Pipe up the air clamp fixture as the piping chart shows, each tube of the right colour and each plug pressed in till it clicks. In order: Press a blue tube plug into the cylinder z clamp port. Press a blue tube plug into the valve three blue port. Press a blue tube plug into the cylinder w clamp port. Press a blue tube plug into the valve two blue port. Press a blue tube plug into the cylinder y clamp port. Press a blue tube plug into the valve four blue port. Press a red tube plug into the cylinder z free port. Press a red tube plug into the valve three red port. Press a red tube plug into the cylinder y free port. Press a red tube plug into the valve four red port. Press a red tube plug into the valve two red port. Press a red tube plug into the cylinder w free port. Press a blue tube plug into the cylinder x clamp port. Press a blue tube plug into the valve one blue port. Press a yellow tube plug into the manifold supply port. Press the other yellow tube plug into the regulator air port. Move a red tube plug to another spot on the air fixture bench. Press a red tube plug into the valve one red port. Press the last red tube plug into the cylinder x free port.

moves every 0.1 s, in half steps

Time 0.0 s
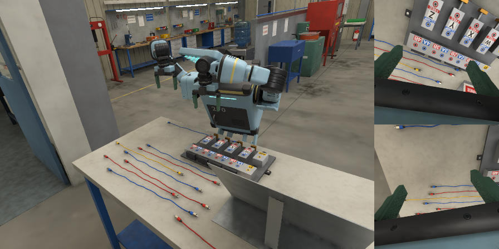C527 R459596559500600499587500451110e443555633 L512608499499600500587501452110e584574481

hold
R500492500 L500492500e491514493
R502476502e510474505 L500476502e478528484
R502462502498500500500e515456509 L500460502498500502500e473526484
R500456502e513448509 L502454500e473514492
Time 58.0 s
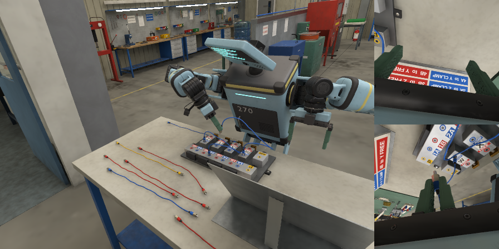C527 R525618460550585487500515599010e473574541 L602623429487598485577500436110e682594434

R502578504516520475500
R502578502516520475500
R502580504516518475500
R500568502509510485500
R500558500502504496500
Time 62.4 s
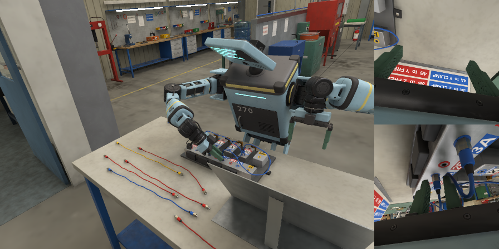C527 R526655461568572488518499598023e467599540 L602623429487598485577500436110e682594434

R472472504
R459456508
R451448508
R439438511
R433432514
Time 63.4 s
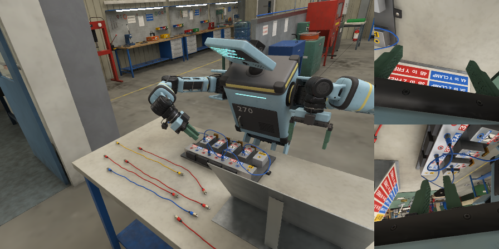C527 R498626466568572488517500598023e464588549 L602623429487598485577500436110e682594434

R478470504
R490484501
R498494500
hold
hold
B499501498
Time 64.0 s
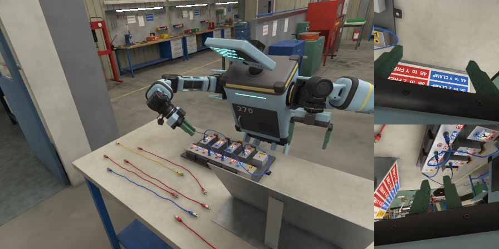C527 R495621466568572488517500598023e464586550 L602623429487598485577500436110e682594434

B497505490
B494511480
B491517469
B489522460
B487527450
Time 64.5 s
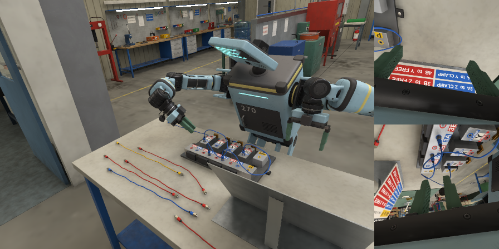C527 R495621474567572482526500597023e472586560 L598623428486598486571500430110e678594425

B485531444
B483534438
B482536435
B482537434
B483537433
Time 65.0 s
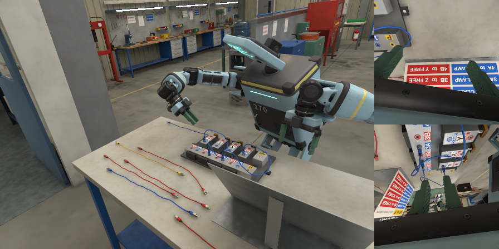C527 R499621494561572467548500588023e496586583 L589623425483598490553500415110e666594404

B483536434
B484534438
B485530444
B486527449
B488523458
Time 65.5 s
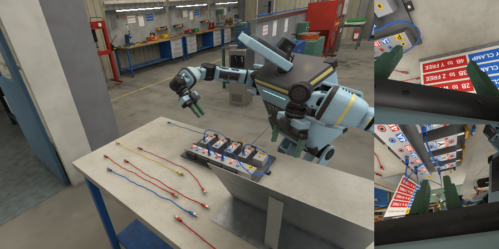C527 R507621511552572454566500575023e523586599 L579623424481598494533500406110e649594387

B491518467
B494512477
B497506488
hold
hold
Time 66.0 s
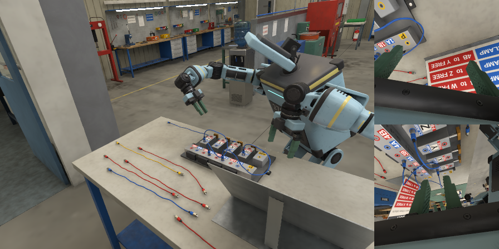C527 R510621517549572451572500570023e533586603 L575623424481598495526500403110e642594382

hold
hold
hold
R500490500491490509523
R502480500483480516500
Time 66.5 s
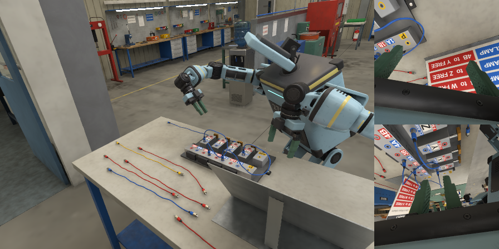C527 R510621517548572450569503572027e533586603 L575623424481598495526500403110e643594382

R504470500480476518500
R504466498480476518500
R504458498480474520500
R506452497480474520500
R508448499478476518500
